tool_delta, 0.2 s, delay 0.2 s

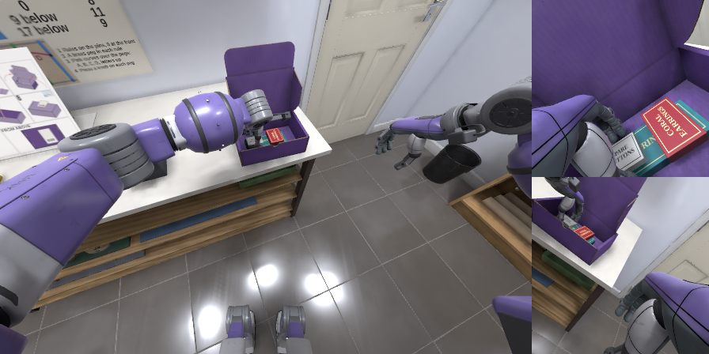R 320 350 299, 3 100 -8, -34 9 94, 44, tips 15 17 124, 21 76 126, 4 76 125, -13 77 122. L -39 454 469, 0 100 0, 29 0 -96, 50, tips 15 -15 124, 23 -80 126, 6 -79 125, -10 -41 64. Base. Head 0 56. Camera 492, 0 83 56, 100 0 0

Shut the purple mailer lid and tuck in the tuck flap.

R500500500500500500501t500501501i500500500m500500500 L500500491500500500499t500500500i500501500m500500500r500501502 B500500500
